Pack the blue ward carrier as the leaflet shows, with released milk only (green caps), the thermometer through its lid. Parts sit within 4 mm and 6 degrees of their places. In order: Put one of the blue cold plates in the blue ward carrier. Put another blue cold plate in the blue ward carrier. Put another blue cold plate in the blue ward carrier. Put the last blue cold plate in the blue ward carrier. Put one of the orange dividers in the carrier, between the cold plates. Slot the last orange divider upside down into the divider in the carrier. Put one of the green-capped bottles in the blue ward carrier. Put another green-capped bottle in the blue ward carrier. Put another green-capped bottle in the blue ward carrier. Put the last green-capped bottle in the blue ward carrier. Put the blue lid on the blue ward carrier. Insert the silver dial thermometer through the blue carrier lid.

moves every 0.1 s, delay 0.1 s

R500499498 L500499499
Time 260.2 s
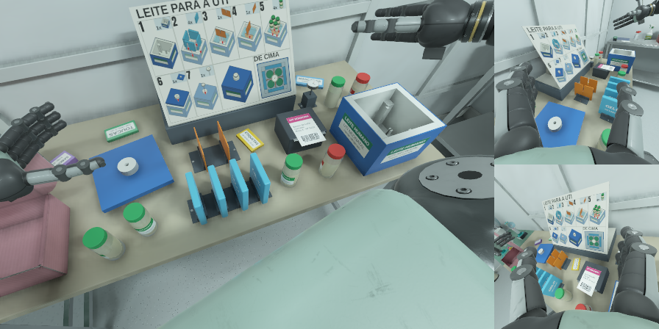C555 R563561376421528555561532572126t500425645i523574647m500574647r477574647e625512263 L422586322566508574574507433126t500576645i523426647m500426647r477426647e389616205

R500497499 L500498499
R500493499e500494501 L500493498e500494500
R500487498e500487501 L500487498e500487500
R500481498e500482501 L500481498e500481500
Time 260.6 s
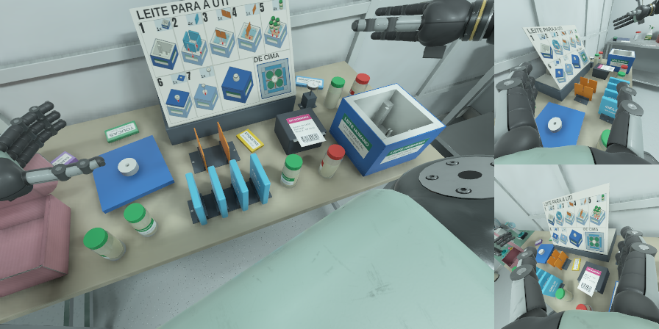C555 R563561376421528554561532572126t500425645i523574647m500574647r477574647e625511262 L422585322566508574574507433126t500576645i523426647m500426647r477426647e389616205

R500477498e500480500 L500478498e499479501
R500473498e499478499 L499473499e498478502
R500474499e499478499 L499475499e499478502
R500478499e500480501 L500479498e500479500
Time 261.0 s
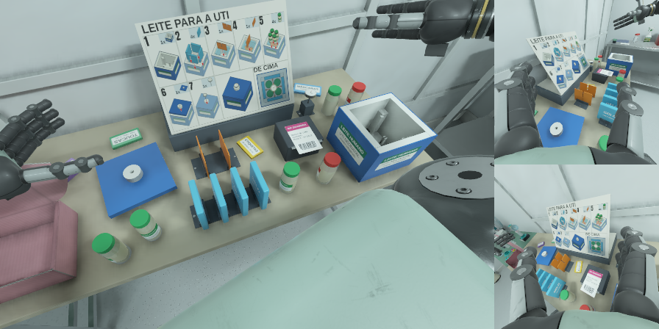C555 R563560376421528555561532572126t500425645i523574647m500574647r477574647e625512262 L422584322566508574574507433126t500576645i523426647m500426647r477426647e388616205

R499479499e500480501 L500480498e501480500
R500479498e500480501 L500479499e500480501
R500479498e500480501 L500479499e500480500
R500479498e500480501 L500480498e500480500
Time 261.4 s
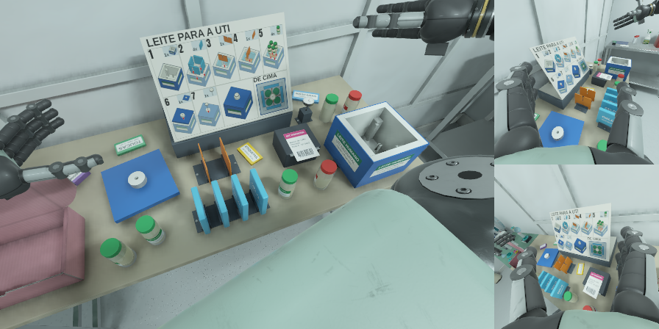C555 R563560376421528555561532572126t500425645i523574647m500574647r477574647e625512262 L422584322566508574574507433126t500576645i523426647m500426647r477426647e388616205

R499478498e500480501 L500479498e500479500
R499478498e500480501 L500478498e500479500
R500479498e500480501 L500479499e500479500
R500480499e500480501 L499480499e500479500
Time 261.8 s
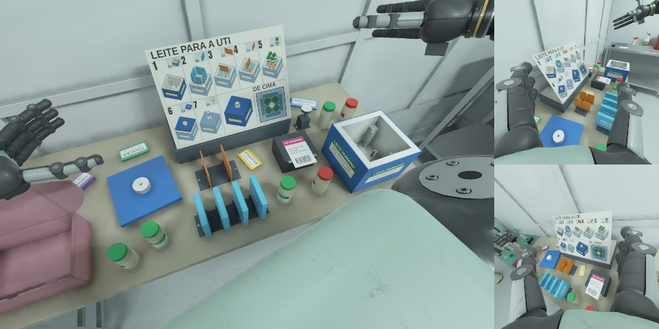C555 R563560376421528554561532572126t500425645i523574647m500574647r477574647e625511262 L422584322566508574574507433126t500576645i523426647m500426647r477426647e388615205

R500480499e500480501 L499480498e500480500
R500479499e500480501 L500479498e501480500
R500478498e500479500 L500479498e500480501
R500479498e500480500 L500479498e500480500
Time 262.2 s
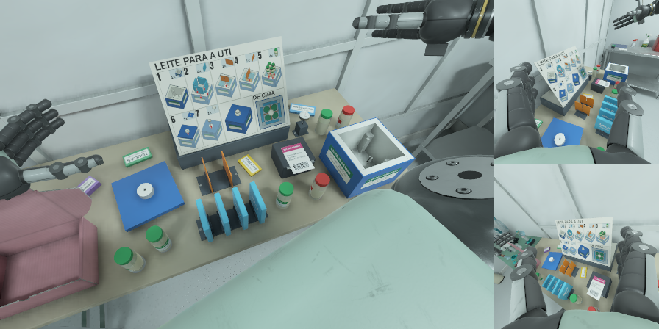C555 R563560376421528555561532572126t500425645i523574647m500574647r477574647e625512262 L422584322566508574574507433126t500576645i523426647m500426647r477426647e388616205

R500482498e501481502 L500483498e501481499
R500488498e501485503 L500489499e502485498
L500495499
hold
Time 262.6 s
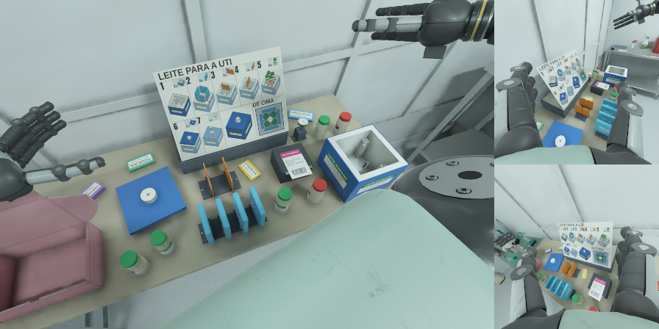C555 R563561376421528555561532572126t500425645i523574647m500574647r477574647e625512262 L422586322566508574574507433126t500576645i523426647m500426647r477426647e389616205

hold
hold
hold
Rt500501500i500499500m500499500r500499500 L498501496503502506500t500498500i500502500m500502500r500502500
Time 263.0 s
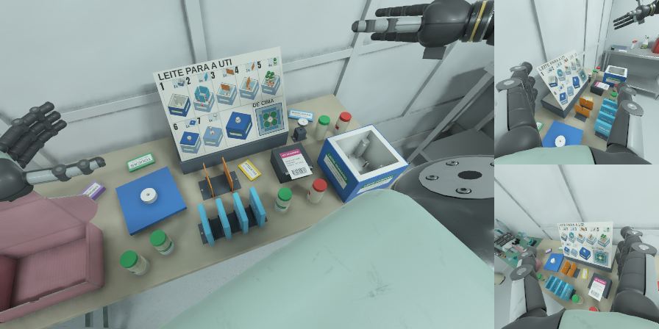C555 R563561376421528554561532572126t500425645i523574647m500574647r477574647e625511262 L422586322566508574574507433126t500576645i523426647m500426647r477426647e389616205

Rt500505500i500495500m500495500r500495500 L496503495507504512500t500495500i500505500m500505500r500505500
Rt500508500i500492500m500492500r500492500 L493505494510507519500t500492500i500508500m500508500r500508500
Rt500510500i500490500m500490500r500490500 L490508492513508524500t500490500i500510500m500510500r500510500
Rt500510499i500490499m500490499r500490499 L489508490514509527500t500490500i500510500m500510500r500510500
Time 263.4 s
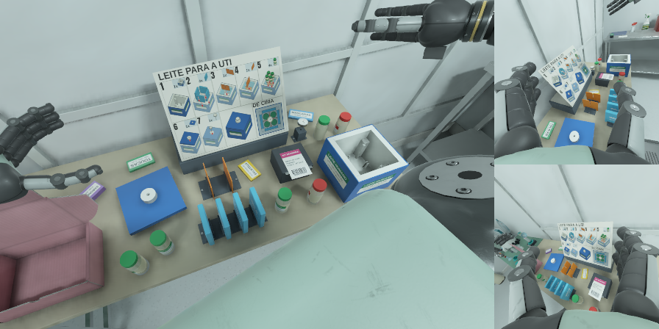C555 R563561376421528555561532572118t500431645i523567647m500567647r477567647e625511262 L420588320570514570565530430118t500569645i523433647m500433647r477433647e385612204

Rt500508499i500490499m500490499r500490499 L489508489514510528500t500491500i500511500m500511500r500511500
Rt500507500i500490500m500490500r500490500 L488507489515511528500t500493500i500511500m500511500r500511500
R500499498t500506500i500489500m500489500r500489500 L486507489515511527500t500494500i500511500m500511500r500511500
Rt500507500i500489500m500489500r500489500 L483508487515511527500t500494500i500511500m500511500r500511500
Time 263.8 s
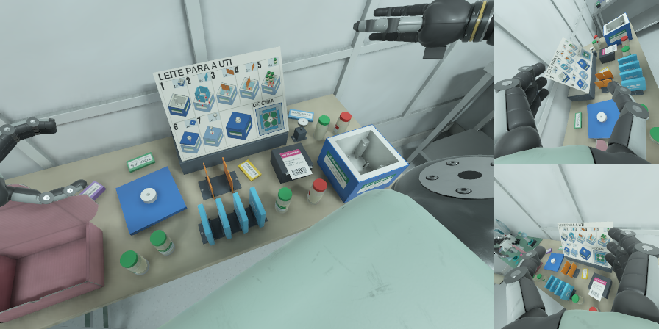C555 R563561376421528555561532572094t500441645i523552647m500552647r477552647e625511262 L414593315571530564529570435093t500559646i523448647m500448647r477448647e375600202

Rt500508500i500488500m500488500r500488500 L481507486515512527500t500493500i500511500m500511500r500511500e482467488
Rt500508499i500488500m500488500r500488500 L478506484515513527500t500492499i500511500m500511500r500511500e482465486
Rt500509499i500488500m500488500r500488500 L476506482514513526500t500491499i500512500m500512500r500512500
Rt500509500i500488500m500488500r500488500 L474505480514513525500t500490500i500512500m500512500r500512500e488470486
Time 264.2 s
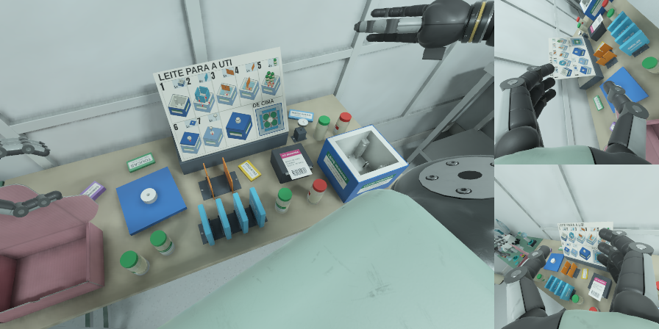C555 R563562376421528555561532572074t500448645i523540647m500540647r477540647e625511262 L406596310568542559492585449075t500552645i523459647m500459647r477459647e369589198

Rt500510500i500489500m500489500r500489500 L471503479515514526500t500490500i500512500m500512500r500512500e489465483
Rt500510500i500495500m500495500r500495500 L469501476515515526500t500490500i500512500m500512500r500512500e492468483
Rt500510500i500495500m500495500r500495500 L468500474514516525500t500490500i500512500m500512500r500512500e494468482
Rt500511500 L466499472514516525500t500490500i500506500m500506500r500506500e496467479
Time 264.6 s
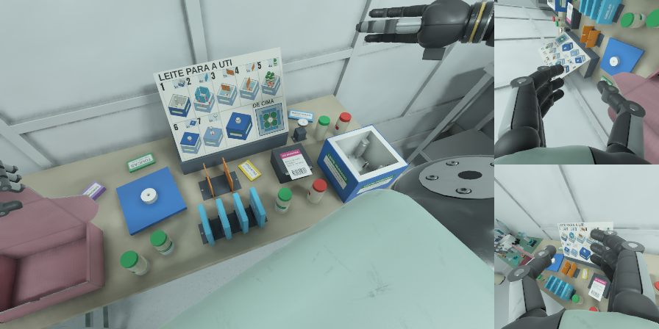C555 R563562376421528555561532572053t500459645i523529647m500529647r477529647e625512263 L393598301563555556450583474050t500541645i523474647m500474647r477474647e365576191

Rt500512500i500497500m500497500r500497500 L464498469514516525500t500489500i500505500m500505500r500505500
Rt500503500i500497500m500497500r500497500 L464496466514517524500t500488500
Rt500511498i500493499m500493499r500493499 L463494463514517524500t500487500
Rt500502500i500499500m500499500r500499500 L464492460514517524500t500494498i500504499m500504499r500504499
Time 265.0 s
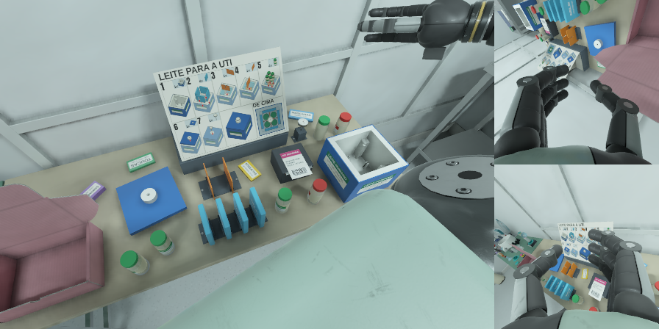C555 R563561376421528555561532572040t500468645i523526647m500526647r477526647e625512263 L377597287554564554421562506032t500529645i523480647m500480647r477480647e364563181

Rt500503500 L465491458514517523500t500499500i500500499m500500499r500500499
Ri500503500m500503500r500503500 L468490457514517522500t500498500i500499500m500499500r500499500
Ri500502500m500502500r500502500 L469490456514516522500t500495499i500501500m500501500r500501500
L471492455513515521500t500488496i500505498m500505498r500505498
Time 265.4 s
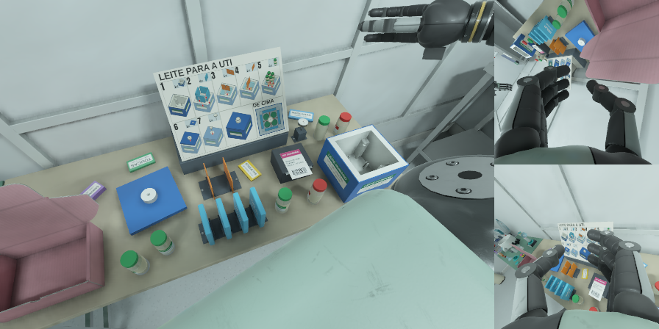C555 R563561376421528554561532572036t500472645i523525646m500525646r477525646e626512263 L361593270545569556411528537026t500525645i523481646m500481646r477481646e368551168

L474495457512514519500t500498500i500499500m500499500r500499500
L483505471508510513500
L492514486504505506500
L498512496501502502500
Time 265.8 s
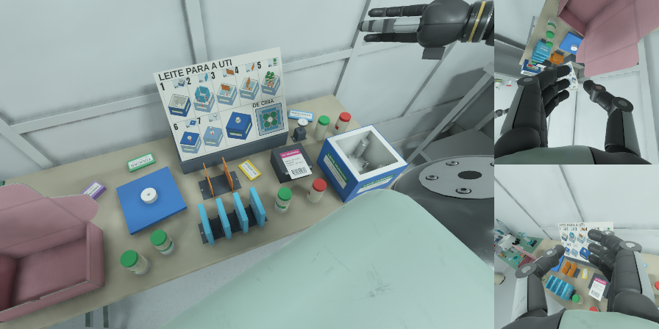C555 R563561376421528555561532572036t500472645i523526646m500526646r477526646e625512264 L351595255539570559416501555022t500521644i523481646m500481646r477481646e376538157

hold
hold
hold
hold
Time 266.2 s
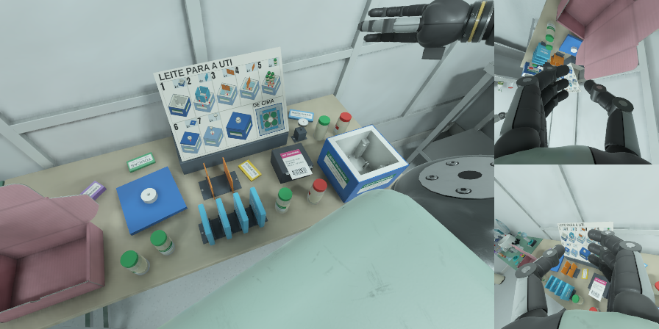C555 R563561376421529555561532572036t500472645i523526646m500526646r477526646e626512263 L351596254539571559417500555023t500521645i523480646m500480646r477480646e377538156

hold
hold
hold
hold
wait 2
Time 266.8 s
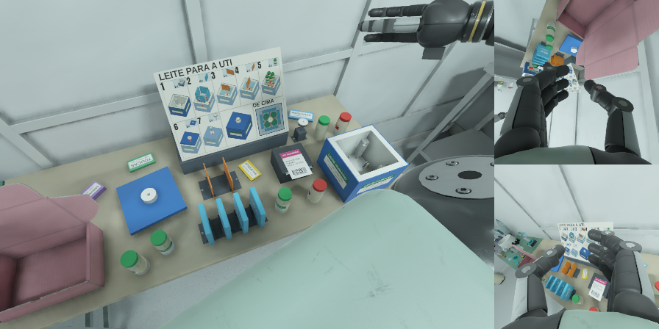C555 R563561376421528555561532572036t500472645i523526646m500526646r477526646e625512263 L351596254539571559417500555023t500521645i523480646m500480646r477480646e376538156

R502499498
hold
L501499499
R501499499
hold
L501499499
R500503500499500501500
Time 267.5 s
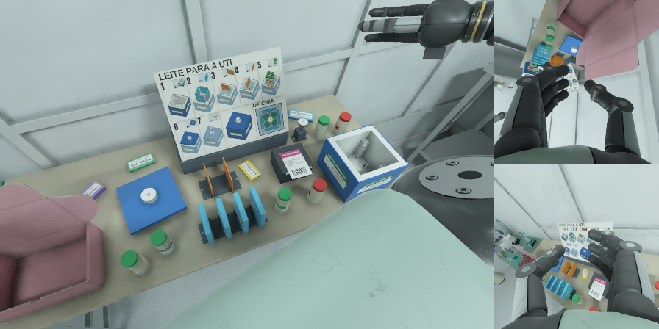C555 R563561376421528555561532572036t500472645i523526646m500526646r477526646e625511263 L351596254539571559417500555023t500521645i523480646m500480646r477480646e376538156

R498508501496501502500
R495515502494502503500e505510507
R491521502491502505500e508516509
R488527502488502506500e508519513
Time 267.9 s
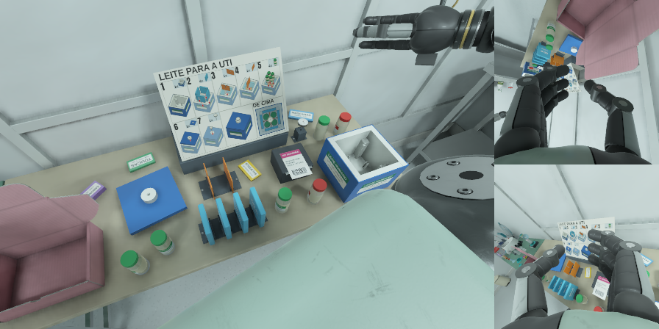C555 R562566377421529554561539569036t500472645i523526646m500526646r477526646e627514265 L351596254539571559417500555023t500521645i523480646m500480646r477480646e376538156

R484533502486502506500e508521518
R478538500484502506500e508524520
R472543498481501506500e507527525
R467546495479500505500e505529529
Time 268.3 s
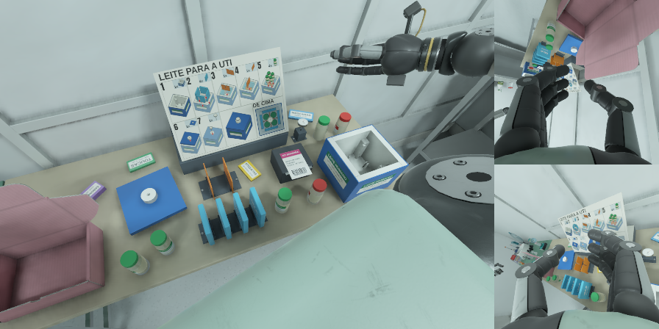C555 R551584378419534548557562554036t500472645i523526646m500526646r477526646e631526275 L351596254539571559417500555023t500521645i523480646m500480646r477480646e376538156

R461549491478500504500e503530532
R455550486477499502500e500531535
R451550480476498500500e496533538
R449548474476496497500e493530540
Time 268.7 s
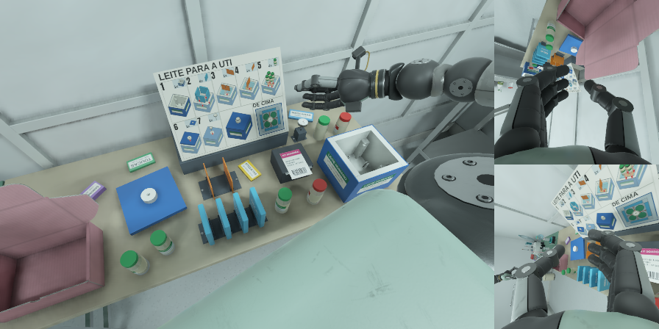C555 R535603373417543535554577533036t500472645i523526646m500526646r477526646e631536286 L351596254539571559417500555023t500521645i523480646m500480646r477480646e376538156

R448547467477495495500e488528543
R451544463479494492500e482527544
R455541459480493489500
R460537457483492486500
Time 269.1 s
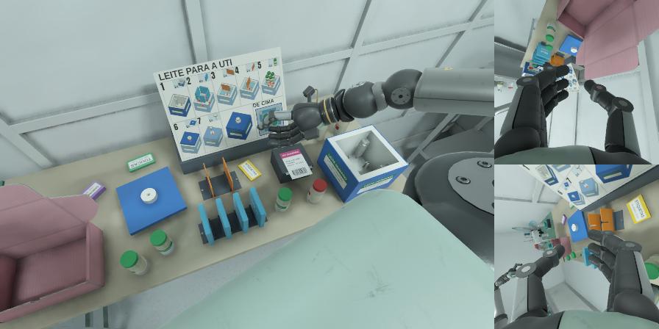C555 R513624359419558511559580511036t500472645i523526646m500526646r477526646e627549304 L351596254539571559417500555023t500521645i523480646m500480646r477480646e377538156

R467534456486491484500
R475531457489490482500e465512544 Le499502501
R484528461492490481500e463505542
R492523467496491480500e460501539
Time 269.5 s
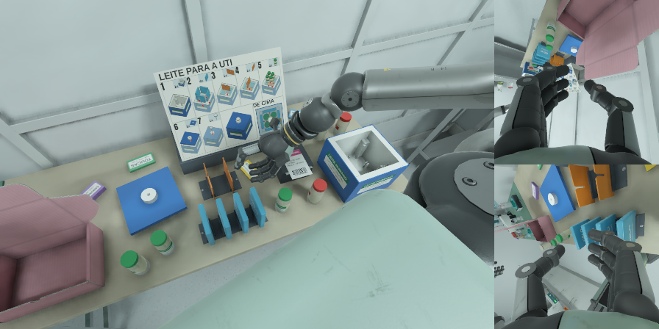C555 R499639340436576488576565505036t500472645i523526646m500526646r477526646e614556323 L351596254539571559417500555023t500521645i523480646m500480646r477480646e377538156

R499520472499491480500e461498534
R504517479502491480500e460495531
R509513486505492481500e461492527
R512509492506493482500e462491523
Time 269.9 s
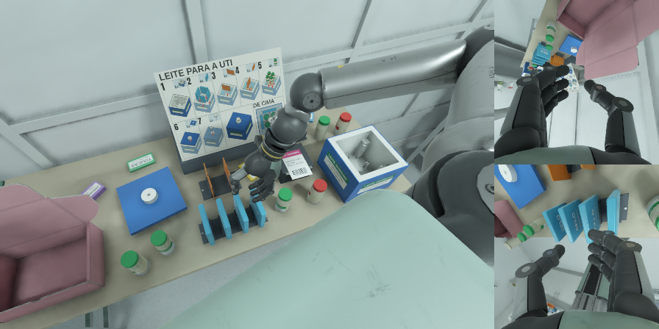C555 R500648329463591481590540516036t500472645i523526646m500526646r477526646e598555338 L351596254539571559417500555023t500521645i523480646m500480646r477480646e377538155

R513506497507493484500e464489520
R513504502508493486500e468488516
R513501505509495488500e472488512
R511499506508496489500e473491510
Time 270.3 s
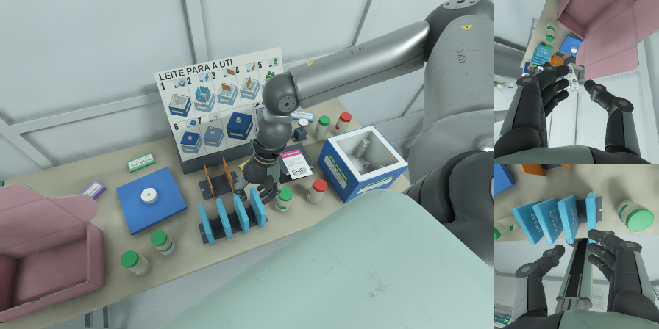C555 R506651329487599489595516528036t500472645i523526646m500526646r477526646e583551346 L351596254539571559417500555023t500521645i523480646m500480646r477480646e377538155

R510499506507496491500e477492508 Le500497500
R508498506506497494500e483492505
R506498504504498496500
R504499502
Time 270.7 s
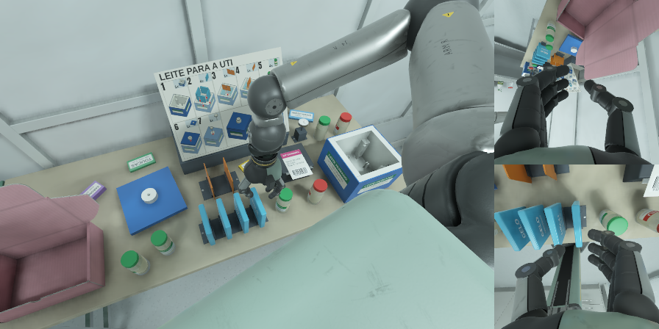C555 R509651332499600499594502533036t500472645i523526646m500526646r477526646e575547349 L351596254539571559417500555023t500521645i523480646m500480646r477480646e378537155

hold
hold
R501501500
R500508500501500500500
R500516501
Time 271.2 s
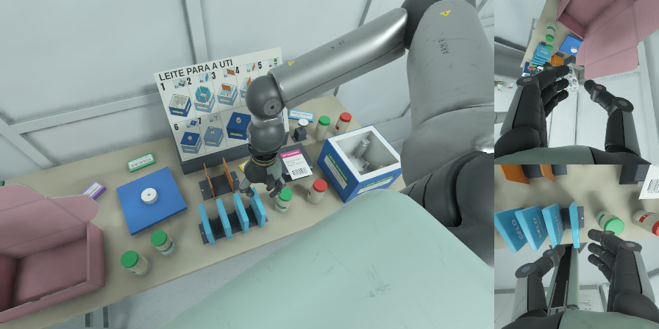C555 R510651333500600500594500534036t500472645i523526646m500526646r477526646e573546350 L351596254539571559417500555023t500521645i523480646m500480646r477480646e377537155

R500523502501499499500
R500527502
R501525501
R501521501
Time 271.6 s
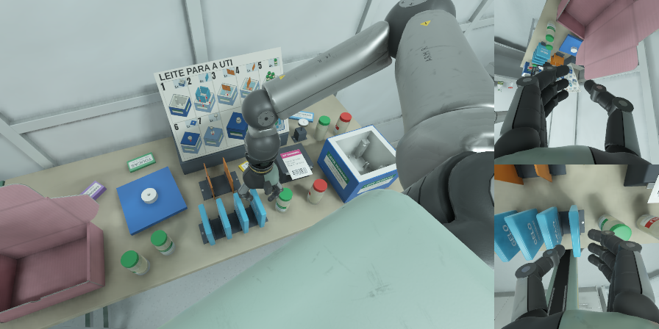C555 R509660333501600501594499535036t500472645i523526646m500526646r477526646e570552351 L351596254539571559417500555023t500521645i523480646m500480646r477480646e377537155

R502518500
R502515499
R502508499
R501502500
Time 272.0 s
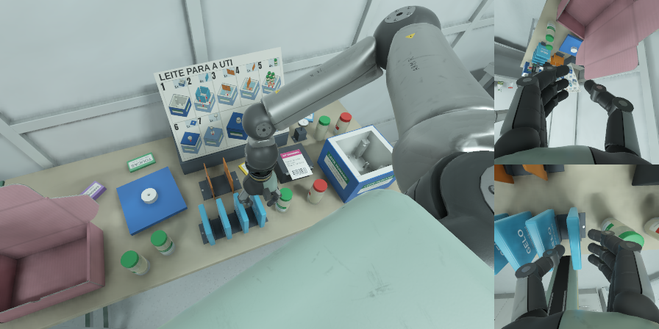C555 R509668334501600501594499535036t500472645i523526646m500526646r477526646e568557351 L351596254539571559417500555023t500521645i523480646m500480646r477480646e377537155

hold
Rt500501500i500499500m500499500r500499500
Rt500504500i500495500m500495500r500495500
hold
Rt500504500i500496500m500496500r500496500
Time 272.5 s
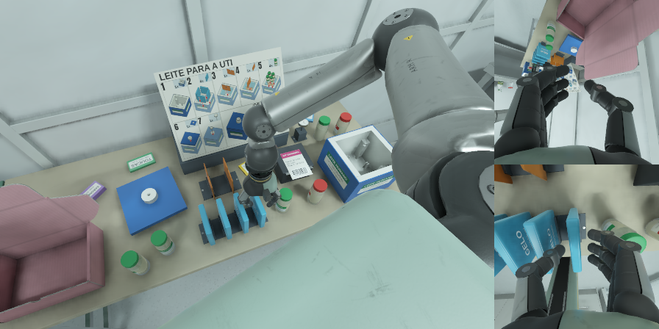C555 R509669334501600501594499535034t500473645i523525646m500525646r477525646e568557351 L351596254539571559417500555023t500521645i523480646m500480646r477480646e377537155

Rt500504500i500496500m500496500r500496500
Rt500504500i500496500m500496500r500496500
Rt500504500i500496500m500496500r500496500
Rt500504500i500496500m500496500r500496500
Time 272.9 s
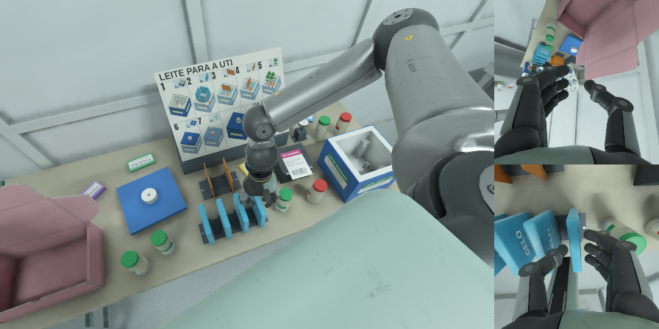C555 R509669334501600501594499535024t500478645i523519646m500519646r477519646e568557351 L351596254539571559417500555023t500521645i523480646m500480646r477480646e377537155

Rt500504500i500496500m500496500r500496500
Rt500504500i500496500m500496500r500496500
Rt500504500i500496500m500496500r500496500
Rt500499500i500495500m500495500r500495500
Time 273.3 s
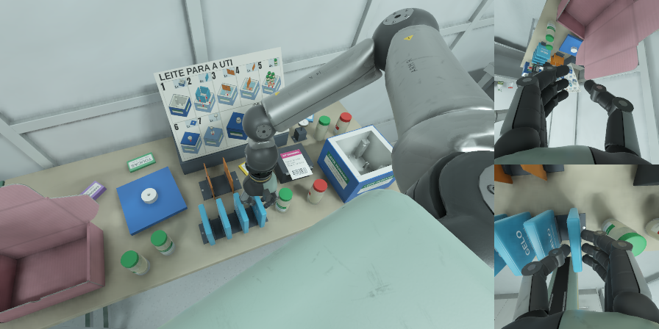C555 R509669334501600501594499535016t500482645i523515646m500515646r477515646e568557351 L351596254539571559417500555023t500521645i523480646m500480646r477480646e377537155

Rt500504498i500498499m500498499r500498499
Rt500515494i500494497m500494497r500494497
Rt500524489i500491496m500491496r500491496
Rt500526487i500488495m500488495r500488495
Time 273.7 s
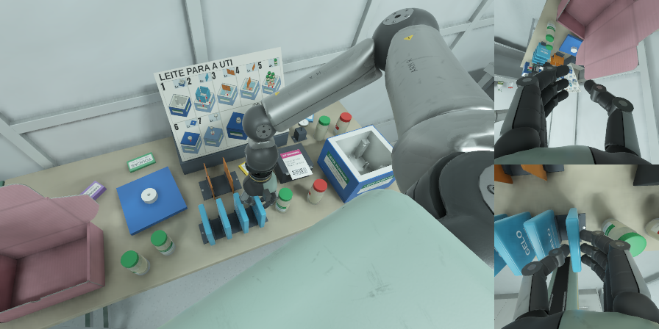C555 R509669334501600501594499535013t500482644i523513646m500513646r477513646e568557351 L351596254539571559417500555023t500521645i523480646m500480646r477480646e377537155

R501498499t500524488
R501489499i500487495m500487495r500487495
R501477500
R501464501e506478500
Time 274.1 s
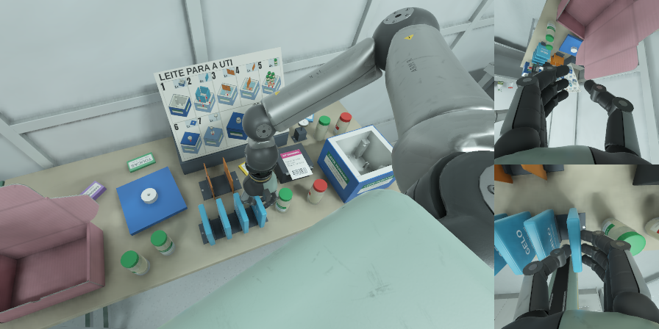C555 R509668333501600501594499535011t500484644i523513646m500513646r477513646e568556351 L351596254539571559417500555023t500521645i523480646m500480646r477480646e377537155

R501453500e507471498
R501447500
R501447499
R501448500e509471494
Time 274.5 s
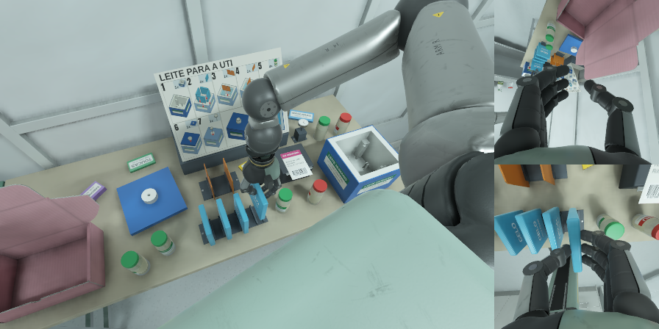C555 R509649334500600501594499535011t500484644i523513646m500513646r477513646e572546350 L351596254539571559417500555023t500521645i523480646m500480646r477480646e377537155

R501450500e505463492
R501460500e504470493
R501472500e503482495
R502486499e501493498
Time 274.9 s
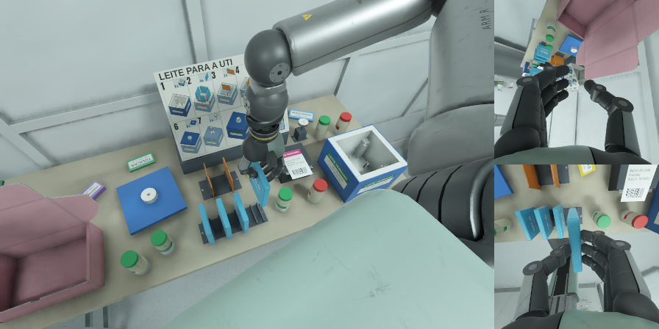C555 R509627334500600501594499535011t500484644i523513646m500513646r477513646e576530346 L351596254539571559417500555023t500521645i523480646m500480646r477480646e377537155

Re499498500
R501500500
hold
hold
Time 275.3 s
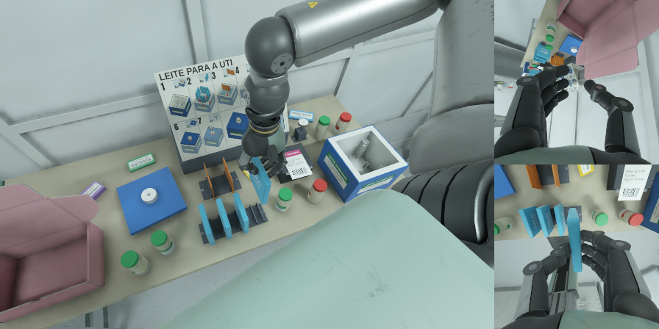C555 R509625334501600501594499535011t500484644i523513646m500513646r477513646e576530346 L351596254539571559417500555023t500521645i523480646m500480646r477480646e377537155

hold
B500500496
B499501485
B498502468
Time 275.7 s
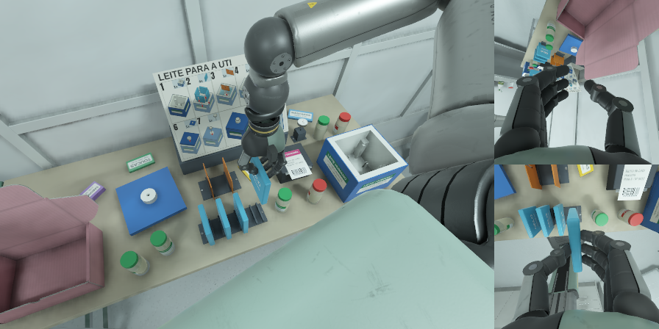C555 R509625334501600501594499535011t500484644i523513646m500513646r477513646e576530347 L351596254539571559417500555023t500521645i523480646m500480646r477480646e378537155

B497502453
B496503441
B496503435
B496503431
